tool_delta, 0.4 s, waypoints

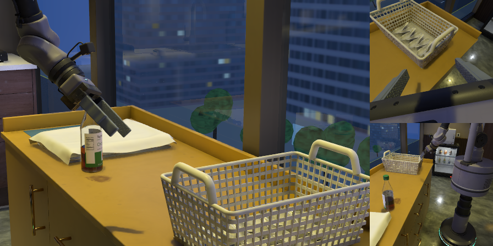R -145 312 1306, 69 67 -27, -13 -26 -96, 110. Camera 1383, 0 22 98, 100 -1 0

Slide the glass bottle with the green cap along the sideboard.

R463409478532480466500
